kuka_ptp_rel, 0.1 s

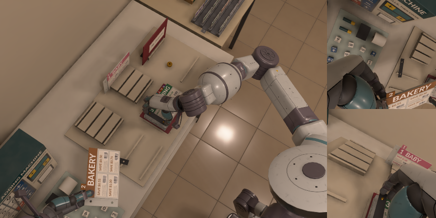R joints 115 34 -69 119 54 -94 75, 703 8 77, -2 8 -100, 100 6 -2, 80, tips 21 11 154, 30 112 155, 6 111 155. L joints 122 72 -59 83 128 -110 90, 651 439 274, -32 -91 -25, -27 -16 95, 0, tips 21 -47 153, 29 -68 154, 6 -68 154. Torso joints 280. Base. Camera 413 494 1386, 20 -37 -91, -76 -64 9

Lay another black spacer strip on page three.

R: PTP_REL {A1 -0.19, A2 0.04, A3 -0.09, A4 0.02, A5 -0.22, A6 0.13, A7 0.00}
R: GRIP(65.1)
L: GRIP(0.0)
